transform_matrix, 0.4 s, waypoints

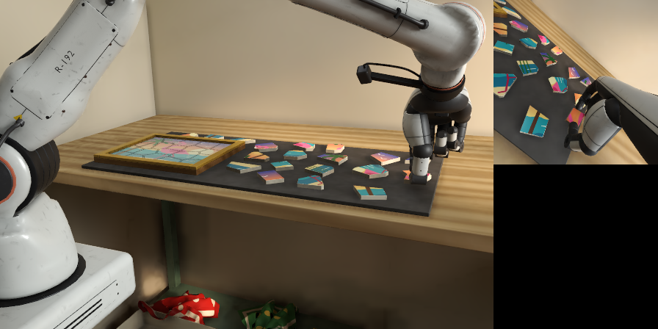R 467 -534 27, 1 0 -100, 100 8 1, 19, tips 24 38 155, 24 94 157, 9 62 92, -14 58 83, -30 59 74. Camera -385 -569 309, 88 38 -29, 39 -92 -3
matrix: -0.085 0.996 0.006 0.467 0.996 0.085 -0.002 -0.534 -0.003 0.006 -1.000 0.027; gripper: 0.019; thumb: 0.024 0.038 0.155; index: 0.024 0.094 0.157; middle: 0.009 0.062 0.092; ring: -0.014 0.058 0.083; little: -0.030 0.059 0.074

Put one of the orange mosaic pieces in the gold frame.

matrix: 0.099 0.995 0.004 0.479 0.995 -0.099 -0.001 -0.470 0.000 0.004 -1.000 0.040; gripper: 0.005; thumb: 0.025 0.047 0.152; index: 0.025 0.085 0.153; middle: 0.009 0.064 0.089; ring: -0.015 0.060 0.079; little: -0.030 0.059 0.073
